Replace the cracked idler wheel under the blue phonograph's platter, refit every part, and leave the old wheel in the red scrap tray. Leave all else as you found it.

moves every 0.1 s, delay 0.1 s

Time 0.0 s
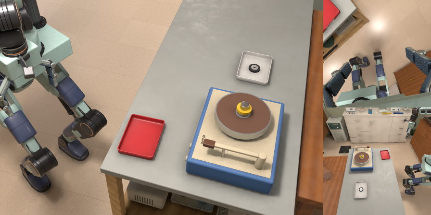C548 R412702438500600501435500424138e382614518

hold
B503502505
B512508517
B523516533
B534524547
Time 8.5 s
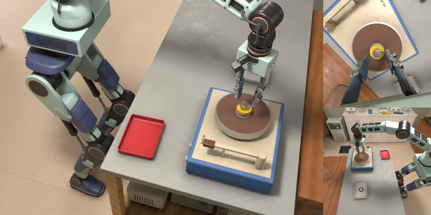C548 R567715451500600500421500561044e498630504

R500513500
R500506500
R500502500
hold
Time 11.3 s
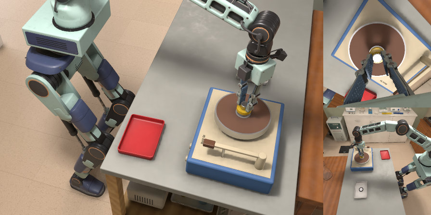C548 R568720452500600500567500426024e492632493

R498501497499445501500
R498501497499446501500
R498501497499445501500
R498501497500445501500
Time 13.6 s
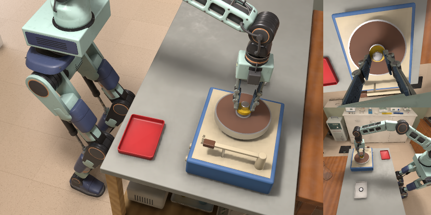C548 R567721451500600500596500474037e491633491

R500500500500555499500
R500500500500556500500
R500500500500555500500
R500500500500554500500
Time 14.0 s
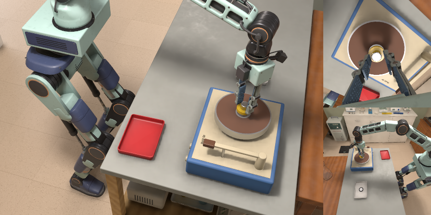C548 R567721451500600500544500410037e493631494

R500499500500555500500
R501500501500555499500
R501500500500555499500
R500499500500555500500
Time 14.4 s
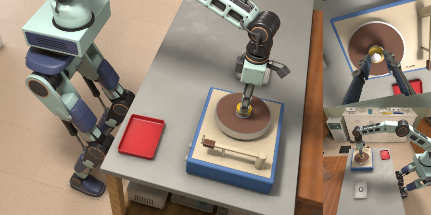C548 R567721451500600500463500407037e495631497

R500500500501555500500
R500500501500555499500
R500500500500555499500
R501500501500554499500
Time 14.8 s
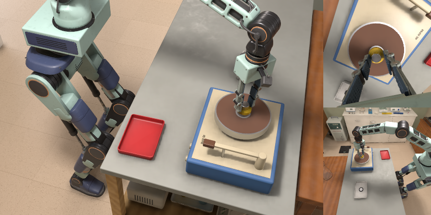C548 R567721451500600500410500456037e497631500

R500501500500555500500
R500500500500555500500
R500500500500555499500
R500500500500555499500
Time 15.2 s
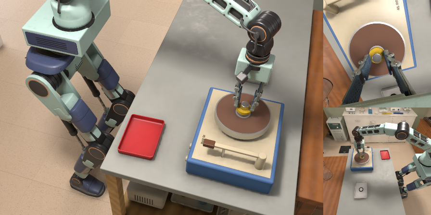C548 R567721451500600500407500536037e499632503

R500500500500555500500
R500500500501555500500
R500500501501554499500
R500500500500555499500
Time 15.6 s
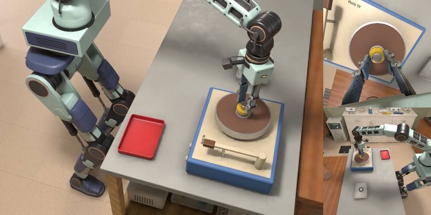C548 R567721451500600501474499597037e501633506

R500500501500552500483
R500500501500531500500
R500500500500506500500
R500500500500478500500
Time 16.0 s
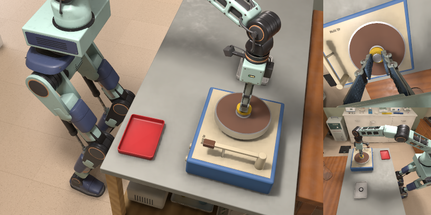C548 R567721451500600500532500595027e502634509

R500500500500457501500
R500500500500447501500
R500500500500445500493
R500500500500445500504
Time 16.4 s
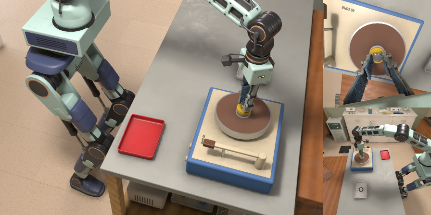C548 R567721451500600500469500595025e501633506

R500500500500445500500
R500500500500445500500
R500500500500445500500
R499500500500445500500
